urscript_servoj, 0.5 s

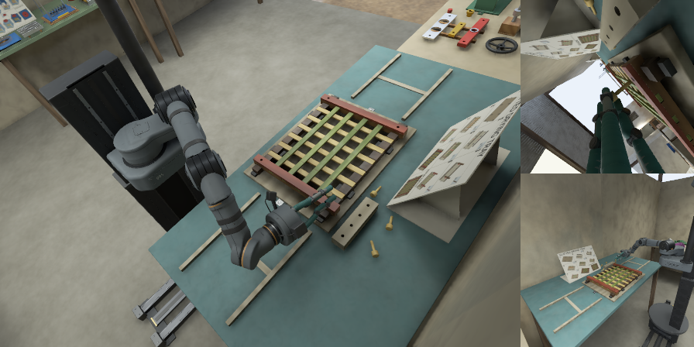R joints -70 90 86 52 38 113 -89, 595 276 102, 13 98 -14, 3 -15 -99, 21. Torso joints 763. Base. Camera 896 -117 869, -53 33 -78, 70 69 -18
servoj([-1.2239, 1.5739, 1.5000, 0.9026, 0.6668, 1.9708, -1.5483])
rq_move(212)
set_torso([0.763])
set_base([0.000, 0.000, 0.0000])

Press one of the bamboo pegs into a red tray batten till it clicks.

servoj([-1.2115, 1.5602, 1.5190, 0.8941, 0.6704, 1.9639, -1.5550])
rq_move(230)
